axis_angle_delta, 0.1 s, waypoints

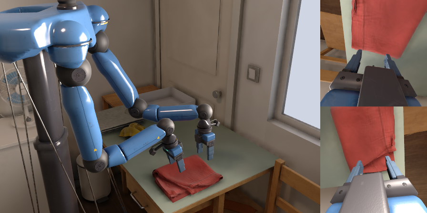R 435 -10 116, 23 14 -96, 51 -86 -1, 67. L 576 75 117, 5 -2 -100, -50 87 -4, 67. Base. Camera 356 -1211 949, 1 91 -41, 100 -1 -2

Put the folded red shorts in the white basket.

right position: -2.3 2.0 -0.5; rotation: 0.98 0.07 0.18 2.2; gripper: 7.0
left position: -1.4 2.3 -0.6; rotation: 0.98 0.09 0.16 2.7; gripper: 7.0
base: 0.0 0.1 0.0
